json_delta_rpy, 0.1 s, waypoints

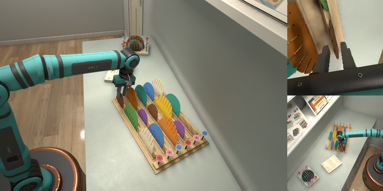R 582 303 82, -23 -11 -97, -88 -40 25, 24. Base. Camera 636 -415 792, 7 70 -71, 100 -8 2

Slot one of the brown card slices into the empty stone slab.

{"arm": {"rotation": {"roll": -0.1, "pitch": 0.1, "yaw": -0.3}, "grip": 0.00}, "base": {"forward": 0.2, "left": -0.8, "turn_left": 0.0}}
